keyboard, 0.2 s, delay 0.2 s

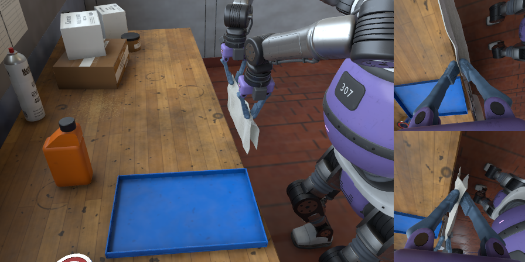R 125 507 960, 1 100 -7, 99 0 15, 2. L 153 506 760, -2 99 17, 99 0 15, 2. Camera 645, 0 60 80, 100 0 0

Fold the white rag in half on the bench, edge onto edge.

R> x2 L> x1
